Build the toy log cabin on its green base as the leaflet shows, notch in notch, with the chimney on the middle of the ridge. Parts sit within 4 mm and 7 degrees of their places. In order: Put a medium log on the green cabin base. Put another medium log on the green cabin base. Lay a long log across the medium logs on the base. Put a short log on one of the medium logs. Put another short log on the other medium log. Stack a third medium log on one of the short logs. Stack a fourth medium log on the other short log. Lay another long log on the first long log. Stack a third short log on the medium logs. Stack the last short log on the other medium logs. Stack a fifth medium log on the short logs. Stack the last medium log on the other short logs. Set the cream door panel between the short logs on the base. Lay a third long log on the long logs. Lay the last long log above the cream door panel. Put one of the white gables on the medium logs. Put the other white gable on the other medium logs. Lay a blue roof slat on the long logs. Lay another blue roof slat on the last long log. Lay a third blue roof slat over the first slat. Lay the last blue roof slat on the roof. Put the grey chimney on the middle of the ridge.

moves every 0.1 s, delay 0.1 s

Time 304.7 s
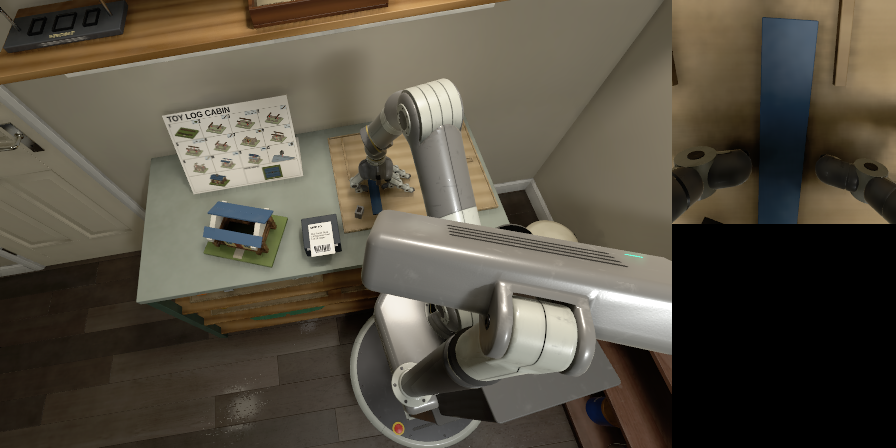C564 R514781422500600499599500510045t500465658i530623659m500533660r470625657e533631369

R500502500
hold
hold
Rt500507501i500502498m500492501
Rt500510500m500489500
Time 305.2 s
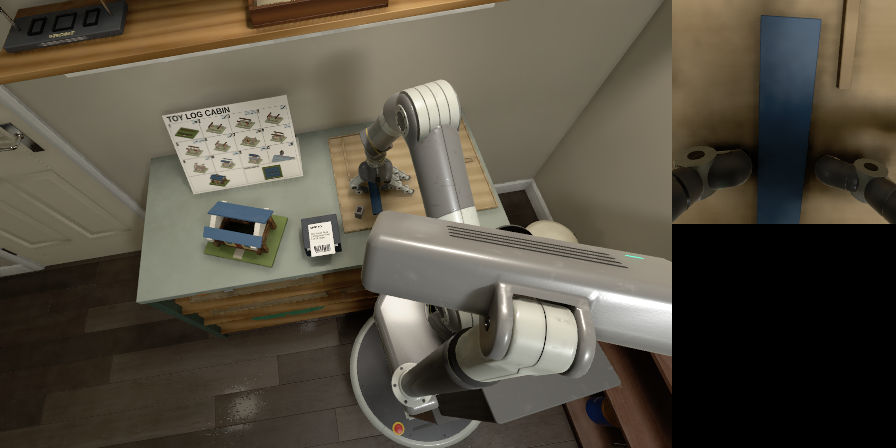C564 R514783422500600500600500510045t500465658i530623659m500533659r470625657e533632369

Rt500513500m500488500
Rt500511500m500489500
Rt500499499i500502498m500497499
Rt500499498i500500499m500495497r500498502
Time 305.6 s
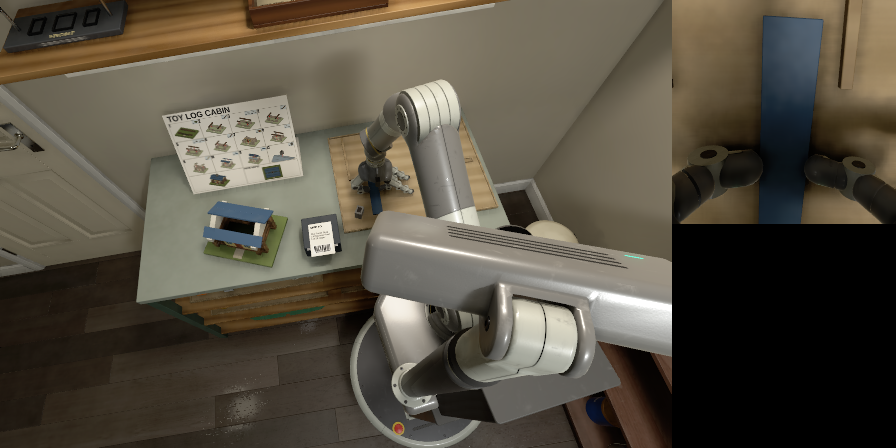C564 R514783422500600500599500510029t500472658i530622659m500525660r470625657e533632369

Ri500499500r500497503
R501500499m500496498r500496503
R500498499t500503499i500501499m500495499
R500498500i500501499r500498501
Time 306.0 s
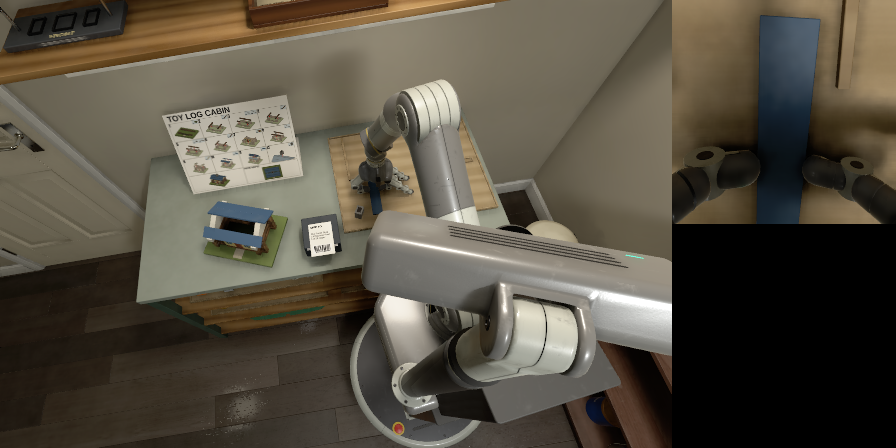C564 R514782422500600500600500510029t500471657i530619662m500523659r470622660e533632369

R500496500t500504499r500496503
R500491500m500495499
R500490499t500505499i500502498m500494498r500496504
Rt500505498m500492497r500496503
